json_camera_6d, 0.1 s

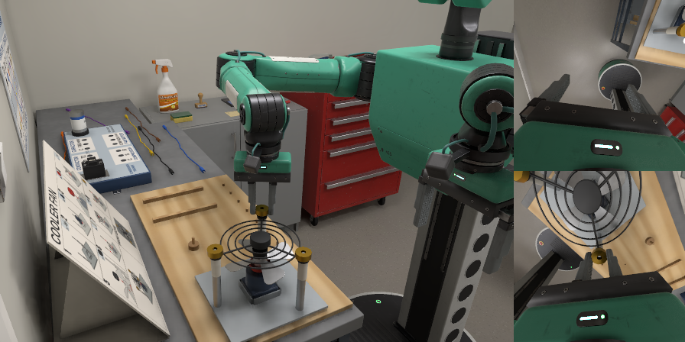R 11 77 846, -1 90 44, -100 -3 4, 27. L 282 98 576, 0 89 45, -45 -40 80, 110. Base. Camera 605, 1 -90 -44
{"right": {"position": [0.011, 0.077, 0.846], "rotation": [-0.046, 0.441, -0.896, -0.999, -0.027, 0.038], "gripper": 0.027}, "left": {"position": [0.282, 0.098, 0.576], "rotation": [-0.892, 0.198, -0.406, -0.452, -0.401, 0.797], "gripper": 0.110}, "base": [0.000, 0.000, 0.000]}

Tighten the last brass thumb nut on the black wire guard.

{"right": {"position": [0.011, 0.077, 0.846], "rotation": [-0.301, 0.418, -0.857, -0.954, -0.138, 0.267], "gripper": 0.000}, "left": {"position": [0.282, 0.098, 0.576], "rotation": [-0.892, 0.199, -0.406, -0.452, -0.400, 0.797], "gripper": 0.110}, "base": [0.000, 0.000, 0.000]}
